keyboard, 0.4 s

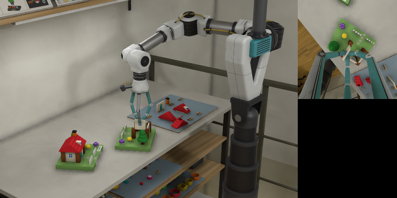R -39 890 1963, 0 100 0, 13 0 99, 1, tips 0 -10 199, 4 4 199, -5 4 199. Base. Camera 1001, 0 37 93, 100 0 0

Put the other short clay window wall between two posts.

> f11 z5
